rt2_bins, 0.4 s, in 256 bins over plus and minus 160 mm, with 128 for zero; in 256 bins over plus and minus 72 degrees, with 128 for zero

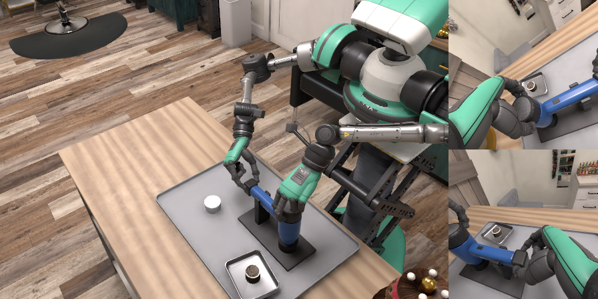R 543 -64 132, -1 69 -72, 100 0 -1, 18, tips 15 23 124, 15 68 125, 7 44 64, -9 41 57, -21 40 52. L 543 106 178, 0 0 -100, -100 -8 0, 52, tips 15 -12 124, 24 -78 126, 6 -80 125, -10 -43 56, -22 -42 51. Base. Camera 1016 555 957, -40 -63 -66, -81 58 -6

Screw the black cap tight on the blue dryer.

0 128 128 128 128 128 128 245 128 128 128 128 128 128 128 129 127 128 130 127 128 129 127 126 128 128 129 128 59 157 128 128 128 128 128 128 128 128 128 128 128 128 128 128 128 128 128 128
